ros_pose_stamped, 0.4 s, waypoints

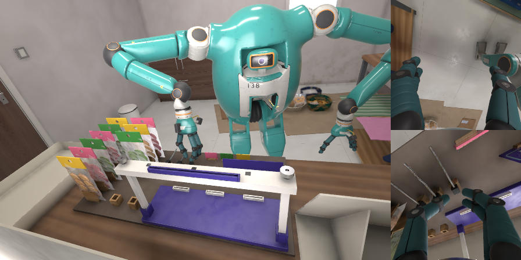R 332 -328 841, 28 -5 -96, 62 77 14, 23, tips 0 -20 145, 12 19 146, -12 19 147. L 117 364 589, 0 0 -100, -1 -100 0, 126, tips 0 75 145, 12 -74 147, -12 -74 147. Base. Camera 909 -218 1298, -85 -10 -52, -1 98 -18
right_pose: {position: {x: 0.3319, y: -0.3283, z: 0.8413}, orientation: {x: 0.336, y: 0.931, z: 0.026, w: 0.143}}
right_gripper: {position: 0.0227}
right_thumb: {thumb_x: 0.0000, thumb_y: -0.0204, thumb_z: 0.1451}
right_index: {index_x: 0.0115, index_y: 0.0194, index_z: 0.1462}
right_middle: {middle_x: -0.0115, middle_y: 0.0194, middle_z: 0.1468}
left_pose: {position: {x: 0.1167, y: 0.3637, z: 0.5886}, orientation: {x: 1.000, y: -0.004, z: 0.000, w: 0.001}}
left_gripper: {position: 0.1261}
left_thumb: {thumb_x: 0.0000, thumb_y: 0.0751, thumb_z: 0.1454}
left_index: {index_x: 0.0115, index_y: -0.0741, index_z: 0.1465}
left_middle: {middle_x: -0.0115, middle_y: -0.0741, middle_z: 0.1465}
base: {forward: 0.0000, left: 0.0000, turn_left: 0.000}

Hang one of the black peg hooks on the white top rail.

right_pose: {position: {x: 0.3404, y: -0.3311, z: 0.8143}, orientation: {x: 0.333, y: 0.931, z: 0.022, w: 0.149}}
right_gripper: {position: 0.0230}
right_thumb: {thumb_x: 0.0000, thumb_y: -0.0207, thumb_z: 0.1452}
right_index: {index_x: 0.0115, index_y: 0.0198, index_z: 0.1463}
right_middle: {middle_x: -0.0115, middle_y: 0.0188, middle_z: 0.1467}
left_pose: {position: {x: 0.1166, y: 0.3637, z: 0.5886}, orientation: {x: 1.000, y: -0.004, z: -0.001, w: 0.001}}
